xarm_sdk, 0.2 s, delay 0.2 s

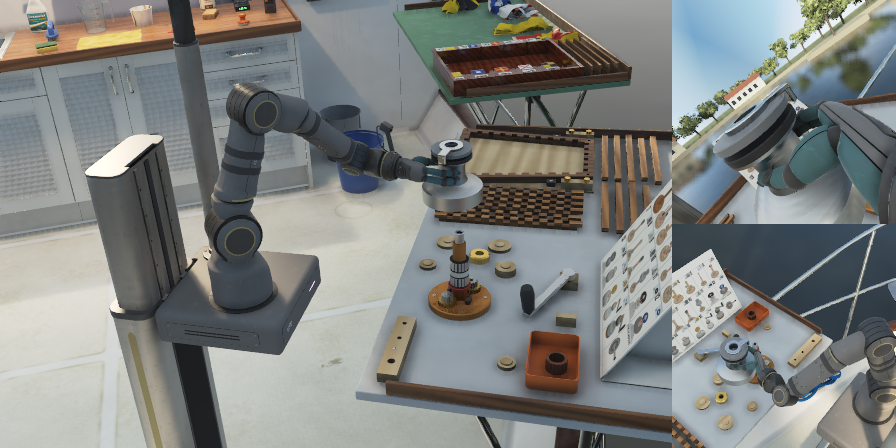R 474 252 264, 89 45 -11, 45 -89 0, 50, tips 11 7 104, 16 69 105, 2 70 105. Base. Camera 727 -1302 1003, -28 83 -48, 96 28 -8
arm.set_servo_cartesian([473.6, 251.6, 264.2, -178.6, -83.6, 25.6])
arm.set_gripper_position(525)
arm.move_thumb(11.3, 7.3, 104.4)
arm.move_index(15.6, 69.3, 104.8)
arm.move_middle(2.0, 70.0, 104.8)
base.move(0.0, 0.0, 0.0)

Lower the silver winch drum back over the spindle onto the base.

arm.set_servo_cartesian([499.4, 158.9, 267.5, -178.0, -83.8, 6.3])
arm.set_gripper_position(367)
arm.move_thumb(18.3, 49.5, 92.2)
arm.move_index(16.5, 42.0, 98.0)
arm.move_middle(3.3, 54.8, 101.1)
base.move(-0.1, 0.1, 0.0)
